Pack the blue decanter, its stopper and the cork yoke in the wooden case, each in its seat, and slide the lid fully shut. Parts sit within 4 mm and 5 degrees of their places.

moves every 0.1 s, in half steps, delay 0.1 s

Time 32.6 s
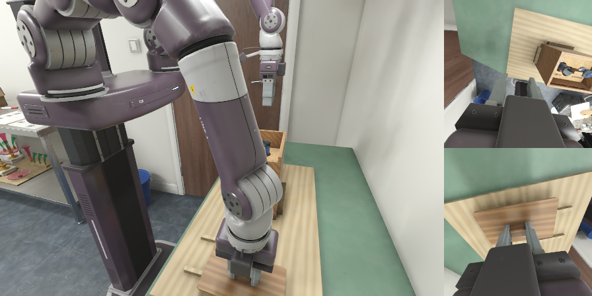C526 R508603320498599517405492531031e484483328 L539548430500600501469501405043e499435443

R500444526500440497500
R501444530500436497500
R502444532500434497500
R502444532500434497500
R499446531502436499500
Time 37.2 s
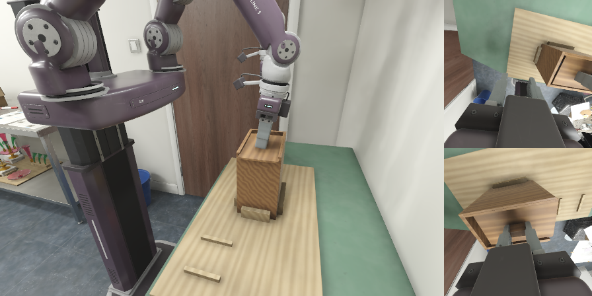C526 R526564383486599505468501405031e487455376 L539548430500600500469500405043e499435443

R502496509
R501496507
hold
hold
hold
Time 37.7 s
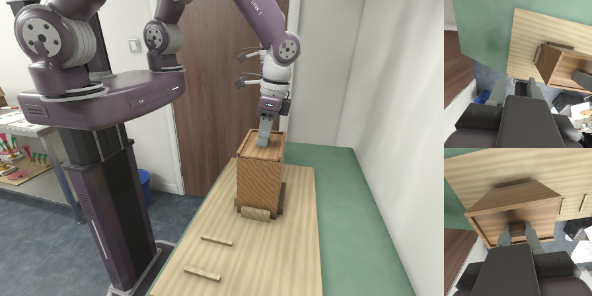C526 R526564385486599505469501405031e487456377 L539548430500600500469500405043e499435443

hold
R498496501
hold
hold
hold
R497496500
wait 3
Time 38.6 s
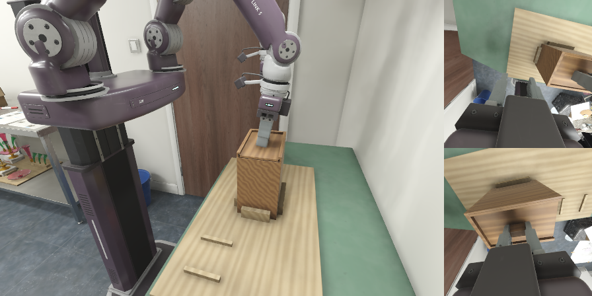C526 R526564385486599505469501405031e487456377 L539548430500600500469500405043e499435443

R498498501500500500515
hold
hold
hold
R497494500
R497474500502500499500
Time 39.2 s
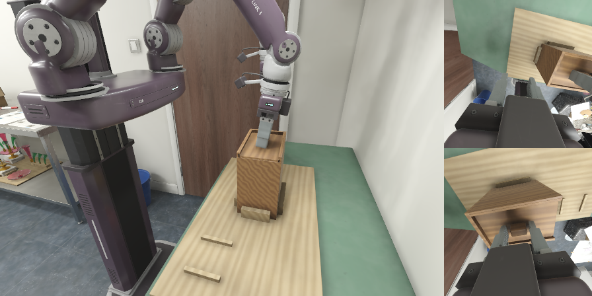C526 R526564385486599505469500405046e487456377 L539548430500600500469500405043e499435443

R493452503
R478428508
R463412512
R449414516
R441424519
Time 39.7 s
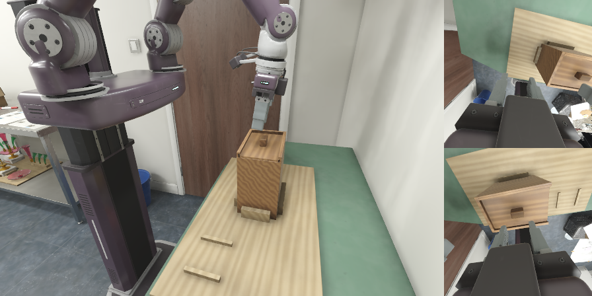C526 R523550387487599506469501405046e479445377 L539548430500600500469500405043e499435443

R451444516
R465464510
R483482504
hold
hold
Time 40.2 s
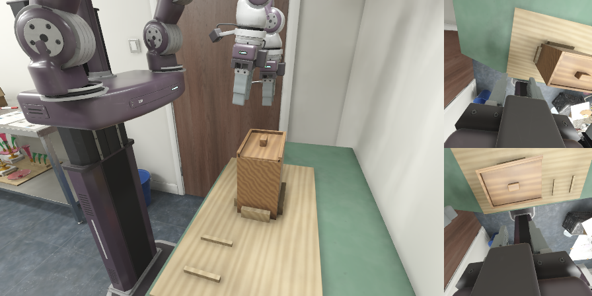C526 R512537390487599506469501405046e468434378 L539548430500600500469500405043e499435443

hold
R496498501
hold
hold
hold
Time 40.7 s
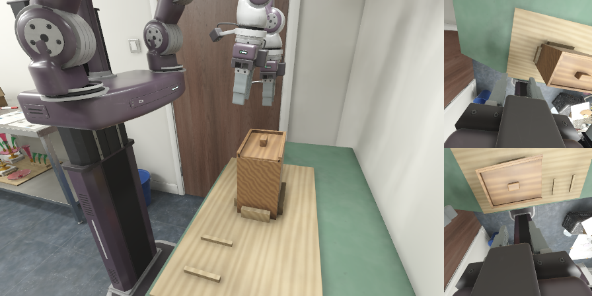C526 R512537390486599506469501405046e468434378 L539548430500600500469500405043e499435443

hold
hold
hold
hold
hold
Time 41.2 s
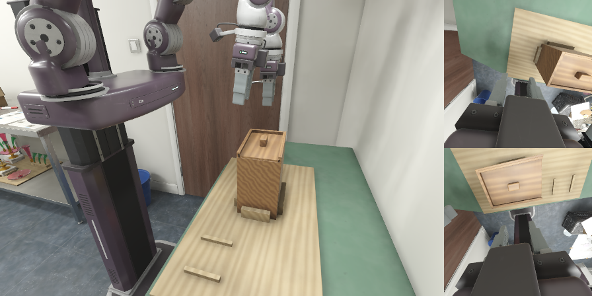C526 R512537390486599506469501405046e468434378 L539548430500600500469500405043e499435443

hold
hold
hold
hold
hold
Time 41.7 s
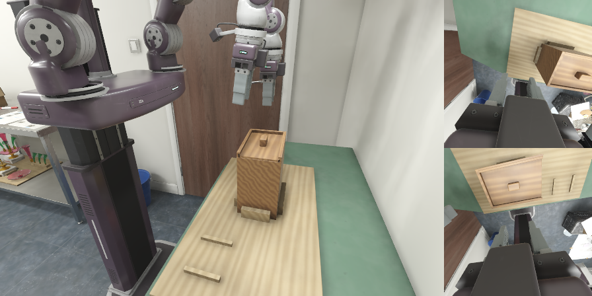C526 R512537390486599506469501405046e468434378 L539548430500600500469500405043e499435443

done
